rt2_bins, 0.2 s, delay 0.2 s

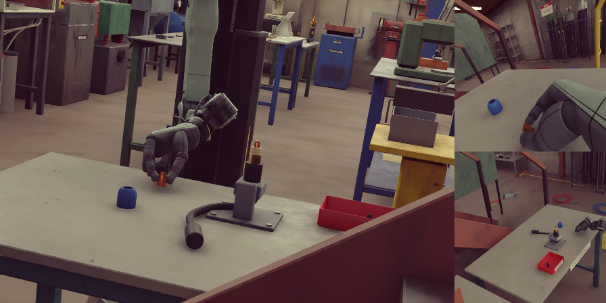R 650 209 32, 70 35 -63, 44 -90 0, 4, tips 19 39 148, 22 71 150, 8 53 85, -14 49 75. Camera 2093 900 458, -91 -35 -21, -38 92 13

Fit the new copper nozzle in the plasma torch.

0 131 150 157 128 128 132 255 128 128 128 128 128 128 128 128 126 128 129 127
